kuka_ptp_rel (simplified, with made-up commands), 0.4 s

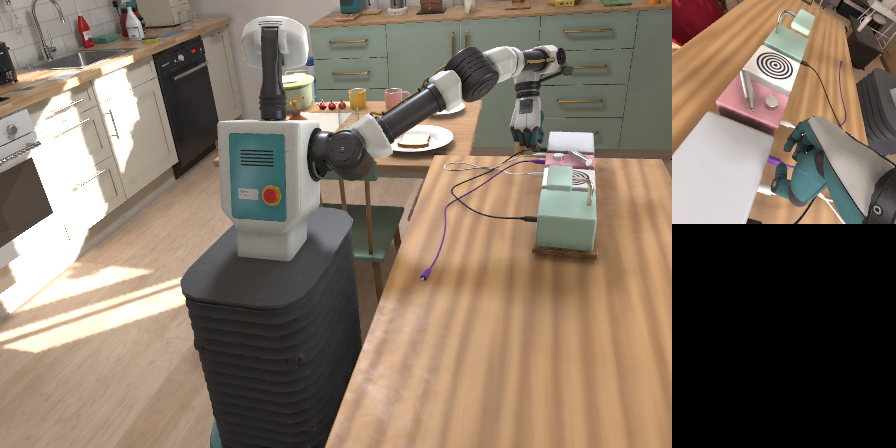R joints -22 129 50 -56 100 -16, 453 -602 877, 17 -24 -96, -97 16 -21, 10, tips 18 29 107, 18 64 108, 6 44 74, -10 40 66, -21 40 59. Torso joints 122. Base. Camera -1057 -579 1468, 82 32 -47, 31 -95 -10

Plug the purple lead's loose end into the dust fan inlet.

PTP_REL {A1 3.20, A2 3.23, A3 8.28, A4 2.20, A5 0.08, A6 12.54}
GRIP(10.3)
